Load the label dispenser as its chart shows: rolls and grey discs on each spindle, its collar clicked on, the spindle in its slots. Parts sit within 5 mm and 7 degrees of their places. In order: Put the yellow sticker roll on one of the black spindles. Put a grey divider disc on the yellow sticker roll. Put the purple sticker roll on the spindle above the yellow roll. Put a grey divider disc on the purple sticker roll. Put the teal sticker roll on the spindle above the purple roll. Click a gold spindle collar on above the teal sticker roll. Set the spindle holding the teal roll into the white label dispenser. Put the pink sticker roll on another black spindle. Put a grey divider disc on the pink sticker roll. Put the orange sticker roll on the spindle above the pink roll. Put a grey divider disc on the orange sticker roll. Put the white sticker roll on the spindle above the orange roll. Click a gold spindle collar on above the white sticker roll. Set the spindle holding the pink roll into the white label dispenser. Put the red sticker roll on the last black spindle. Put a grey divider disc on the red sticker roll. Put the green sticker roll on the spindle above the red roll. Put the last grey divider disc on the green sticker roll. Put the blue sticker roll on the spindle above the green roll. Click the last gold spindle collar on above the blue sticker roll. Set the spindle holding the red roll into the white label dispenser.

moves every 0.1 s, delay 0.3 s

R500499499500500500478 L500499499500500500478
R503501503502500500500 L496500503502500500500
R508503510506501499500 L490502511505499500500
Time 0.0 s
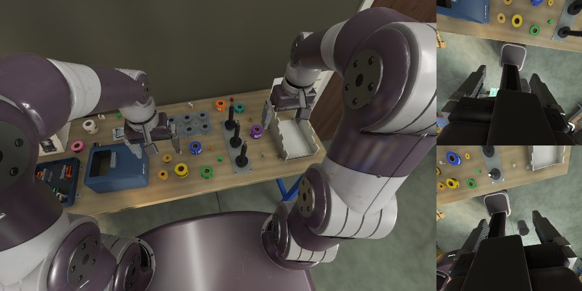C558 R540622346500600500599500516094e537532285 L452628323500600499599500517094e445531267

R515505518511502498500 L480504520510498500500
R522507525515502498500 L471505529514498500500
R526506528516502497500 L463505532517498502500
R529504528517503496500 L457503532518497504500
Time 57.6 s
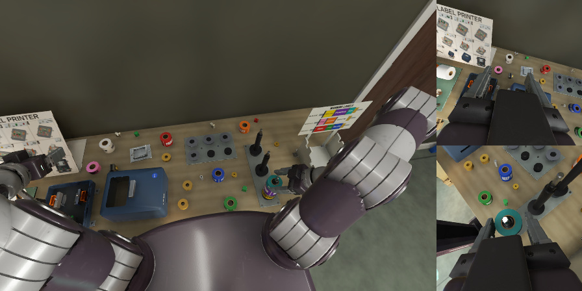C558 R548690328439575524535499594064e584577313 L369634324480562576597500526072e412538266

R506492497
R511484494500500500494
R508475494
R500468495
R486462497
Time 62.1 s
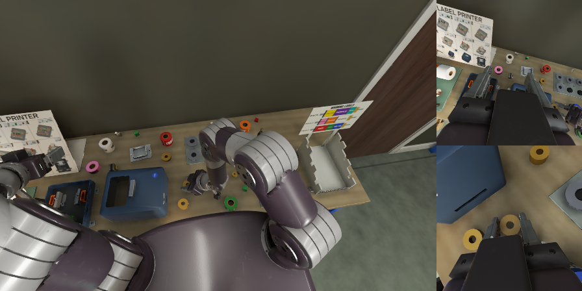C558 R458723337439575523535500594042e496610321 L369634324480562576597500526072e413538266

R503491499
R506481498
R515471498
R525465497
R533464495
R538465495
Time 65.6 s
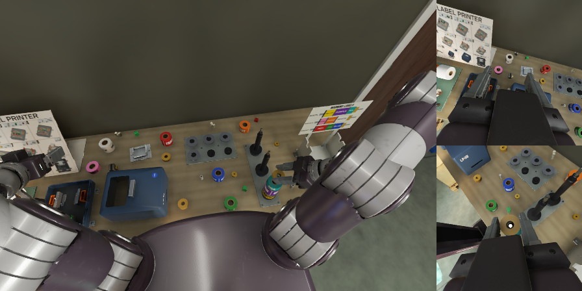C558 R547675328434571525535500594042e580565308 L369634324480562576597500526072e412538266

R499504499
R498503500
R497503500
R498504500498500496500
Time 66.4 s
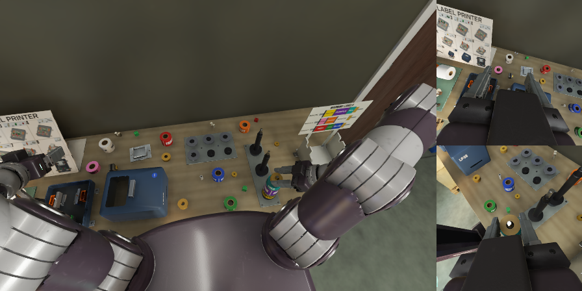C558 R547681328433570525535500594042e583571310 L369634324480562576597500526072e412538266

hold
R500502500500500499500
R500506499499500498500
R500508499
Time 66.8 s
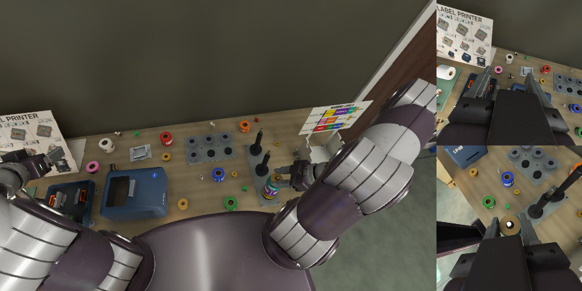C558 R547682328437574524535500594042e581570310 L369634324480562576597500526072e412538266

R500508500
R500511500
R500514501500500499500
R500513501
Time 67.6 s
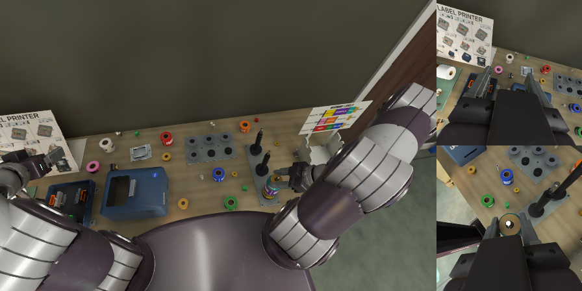C558 R547685328438574524536500593043e582573312 L369634324480561576597500526072e413538267

R500492500
R500494499
hold
hold
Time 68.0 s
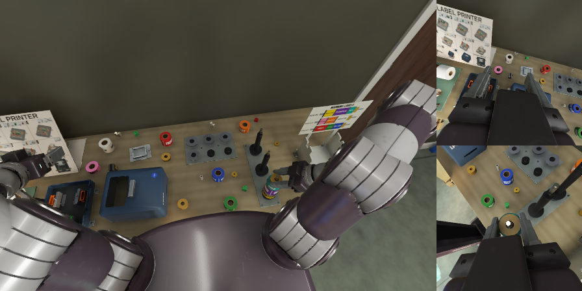C558 R547684328438575523535500594042e580571311 L369634324480562576597500526072e412538265

hold
R501501499
R501502499500500500511
R501501499
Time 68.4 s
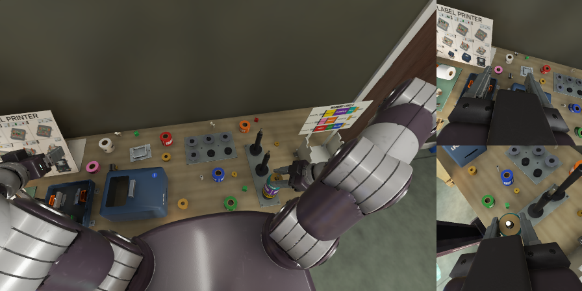C558 R547683328439575523535500594042e580570311 L369634324480562576597500526072e412538266

hold
hold
hold
hold
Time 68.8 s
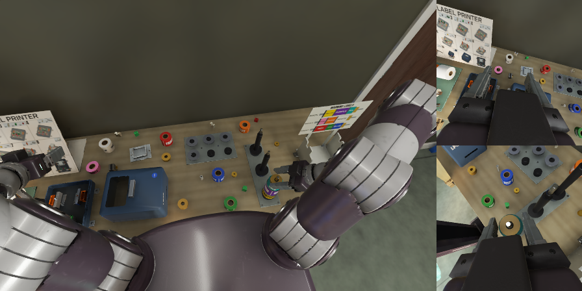C558 R547684328438575523535500594053e580571311 L369634324480562576597500526072e412538266

R505494497
R511488494
R513487493501501501500
R513491493502502503520
R512501492504505507500
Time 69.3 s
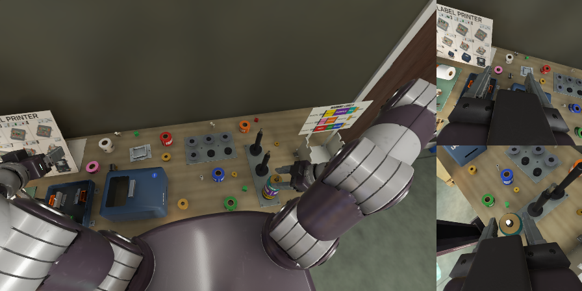C558 R549682327439576523535500594053e581570310 L369634324480562576597500526072e412538266

R510511492505507510500
R509518491506508513500
R509520490507509514500
R509521491508510513500
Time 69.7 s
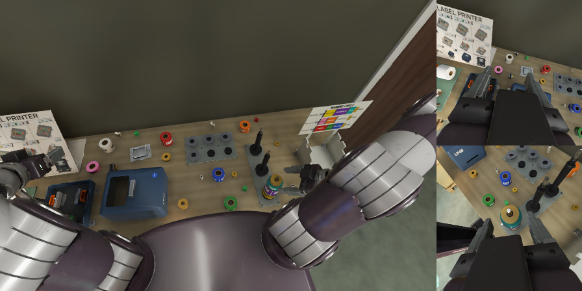C558 R554680324435570530541499591073e587570304 L369634324480562576597500526072e412538266

R507520492507510512500
R504516494505508510500
R502512497504505506500
R500506498502503503500
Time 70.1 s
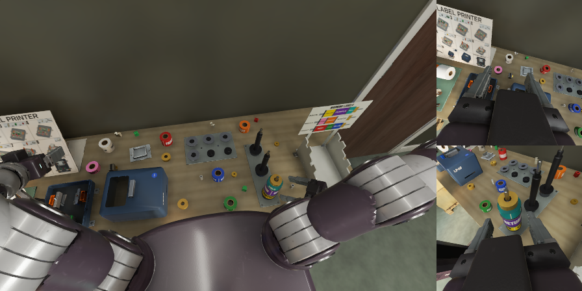C558 R557689320428553544551499586073e601589294 L369634324480562576597500526072e412538266

hold
R500500500
hold
R499500501
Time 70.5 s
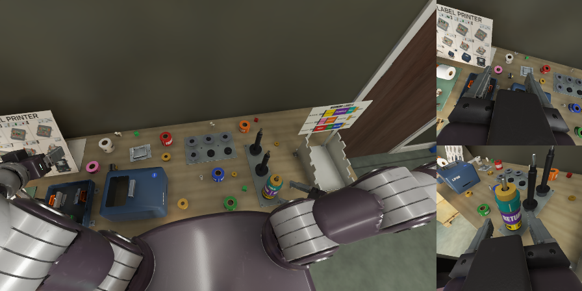C558 R559694319426542553559500581073e606601288 L369634324480561576597500526072e412538266

R496503503
R492507506
R487511511
R482513514499500499500
R483511513
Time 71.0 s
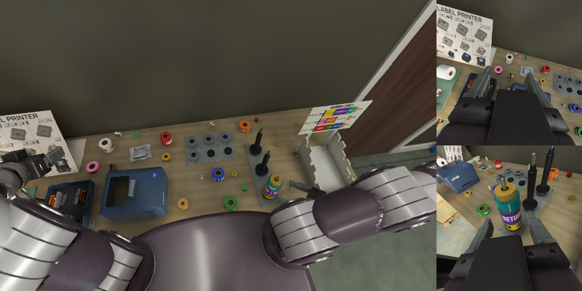C558 R558695319427542553559500581073e606602289 L369634324480561576597500526072e412538266

R486508510
R489506507
R492504505
R495502502
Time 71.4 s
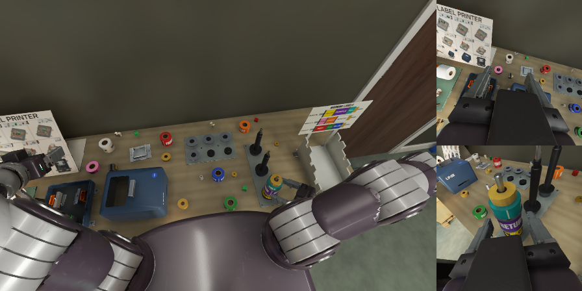C558 R552700325427543553558500581073e603607297 L369634324480562576597500526072e412538266

hold
hold
R500499499500500500471
hold
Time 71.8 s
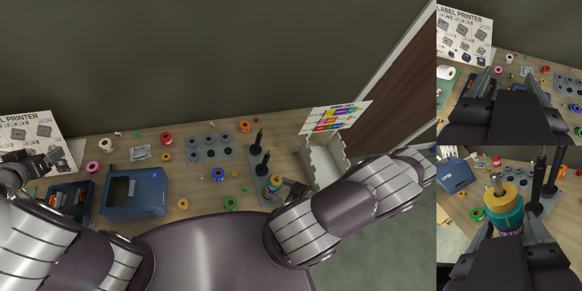C558 R548702327427543553558500581073e600609301 L369634324480562576597500526072e412538266

hold
hold
hold
hold
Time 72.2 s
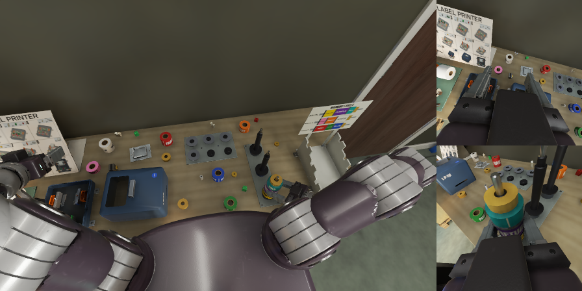C558 R548702327427543553559500581053e600609301 L369634324480562576597500526072e412538266

hold
hold
R499499501
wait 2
R500499499
hold
R500498499
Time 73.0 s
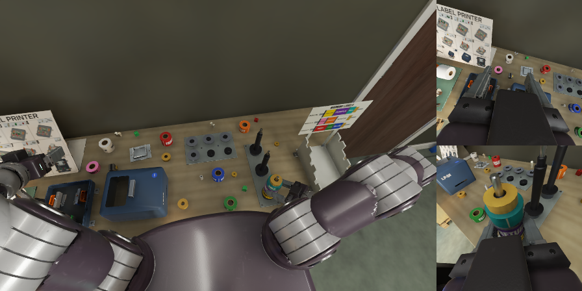C558 R548702328427543553559500581053e600609301 L369634324480562576597500526072e412538266

R500490499
R500481500500500501500
R503474502497503503500
R508469505494505506500
R512472507492507509500
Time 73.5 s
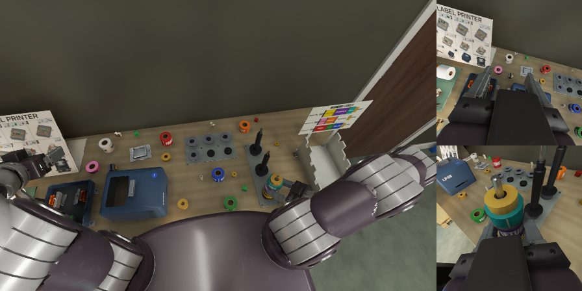C558 R548701327427543553559500581053e600607301 L369634324480562576597500526072e412538266

R516479509490509511500
R519483511489510511500
R520485512489509510500
R520487513489509510500
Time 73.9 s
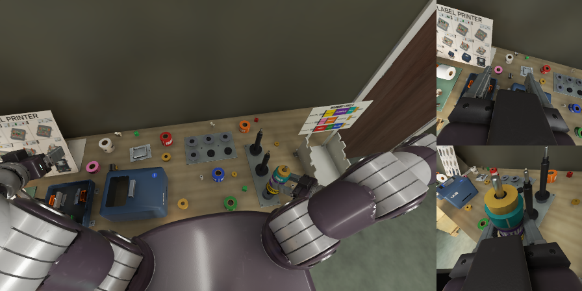C558 R552688330428542555565515574053e600596300 L369634324480562576597500526072e412538266

R520488513489510511500
R521490513489510510500
R522491513489510510500
R522492514489510510500
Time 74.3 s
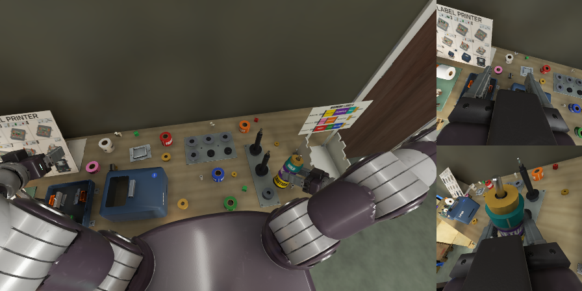C558 R561682336430541558571538559053e600590300 L369634324480562576597500526072e412538266

R522492514489510510500
R522493514489509510500
R522494514489509510500
R522496514489510510500
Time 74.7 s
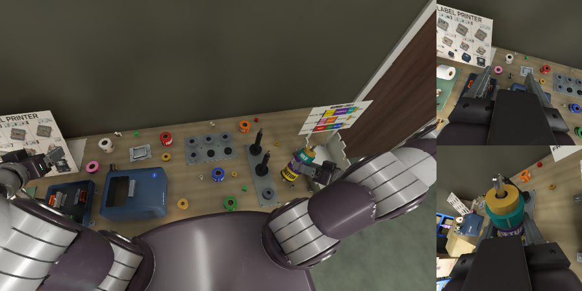C558 R571679342433541562571558540053e601587301 L369634324480562576597500526072e412538266

R523497514489510510500
R523497514488510510500
R522498514488510510500
R522499514489510510500
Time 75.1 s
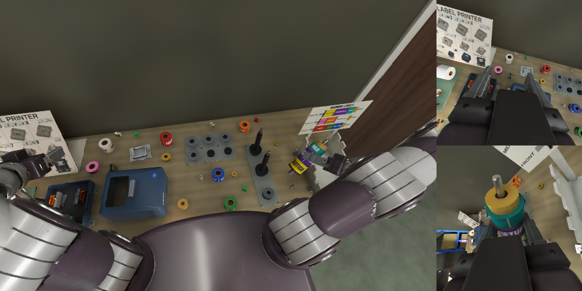C558 R581677349435542564565574518053e601586302 L369634324480562576597500526072e412538266

R522500514489510510500
R522501514489510510500
R522502514489510510500
R522503514489510510500
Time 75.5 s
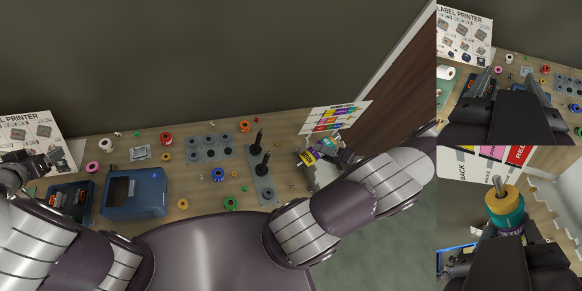C558 R591677356438544566554584494053e602588303 L369634324480562576597500526072e412538266

R522504514489510510500
R521505515488510510500
R520507515488510509500
R518508515489510509500
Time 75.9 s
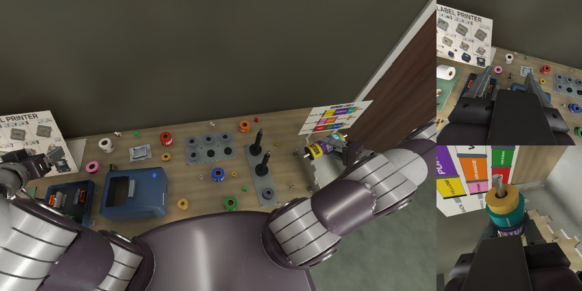C558 R601678363441546567537588472053e603592305 L369634324480562576597500526072e412538266

R516508515490510509500
R513507512492508507500
R508505508494506505500
R504501503497503503500
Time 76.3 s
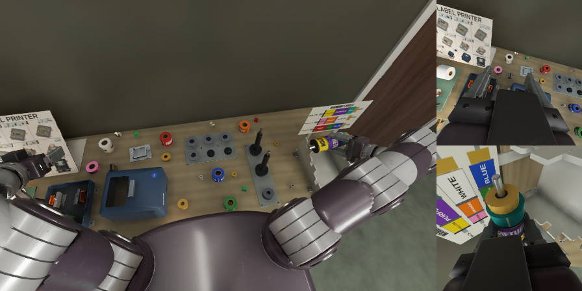C558 R609682370444549567519586452053e604600307 L369634324480562576597500526072e412538266

R500499500
hold
hold
hold
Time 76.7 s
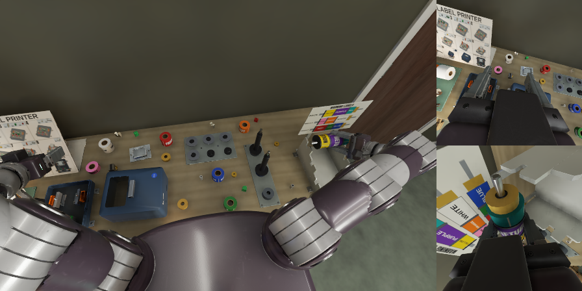C558 R613684373445551567509583445053e604605309 L369634324480562576597500526072e412538265

hold
R499497498
hold
hold
hold
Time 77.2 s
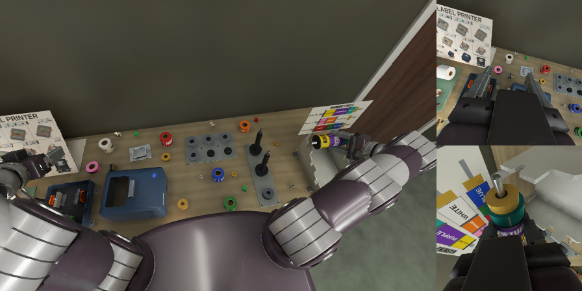C558 R613685374445551567509583445053e604605309 L369634324480562576597500526072e412538266

R499499500
R499500502
R498500503
R498500503501501499500
R498501503
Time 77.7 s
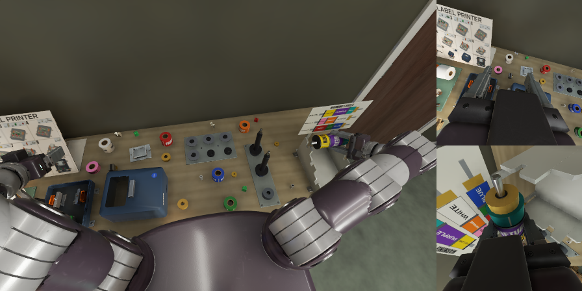C558 R613685374445551567509583445053e604605309 L369634324480562576597500526072e412538266

R498501503
R498501503
R499501502
R499502501500501499500
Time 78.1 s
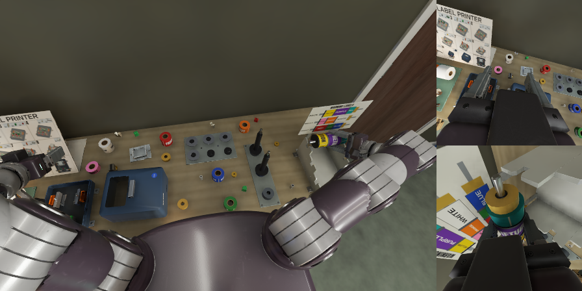C558 R612686376446551567510583445053e603606310 L369634324480562576597500526072e412538266

R499503500
R499503499
R498503499
R498503499
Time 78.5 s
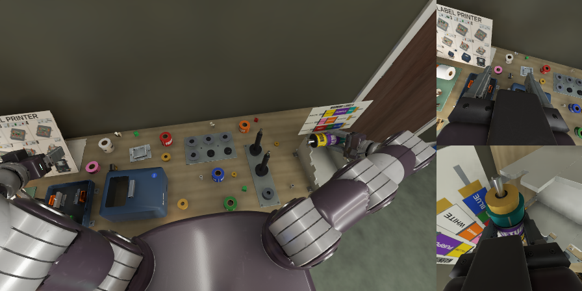C558 R612688377447551568510583445053e603608311 L369634324480562576597500526072e412538265

R498504499
R499503499
R499503499
R499503499
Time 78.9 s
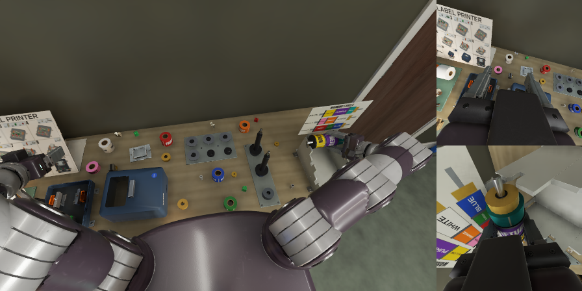C558 R612690377447552568510583445053e603610311 L369634324480562576597500526072e412538266

R499503500
R499503500
R499503500
R499503500
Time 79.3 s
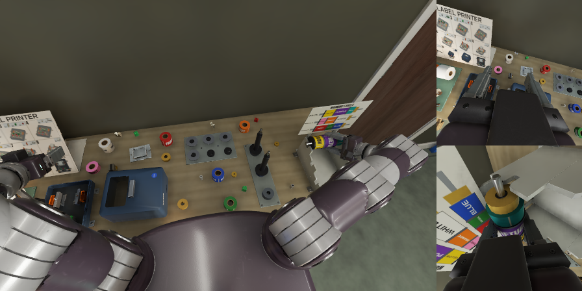C558 R611693377447551568510583445053e603612311 L369634324480562576597500526072e412538266

R499503499
R500503499
R500503499
R499504498
